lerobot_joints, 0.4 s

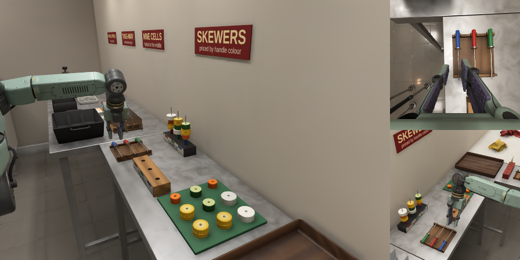R joints -94 108 84 102 94 94 -93, 601 414 114, 1 40 -92, 100 -9 -2, 26. Torso joints 586. Camera 359 -573 489, 50 79 -35, 84 -54 0
{"j1.pos": -94.1, "j2.pos": 108.4, "j3.pos": 84.5, "j4.pos": 102.4, "j5.pos": 94.2, "j6.pos": 94.0, "j7.pos": -92.8, "grip.pos": 22, "t1.pos": 585.6}

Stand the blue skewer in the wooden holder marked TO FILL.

{"j1.pos": -93.0, "j2.pos": 104.5, "j3.pos": 89.5, "j4.pos": 97.9, "j5.pos": 99.7, "j6.pos": 89.1, "j7.pos": -91.7, "grip.pos": 22, "t1.pos": 585.6}
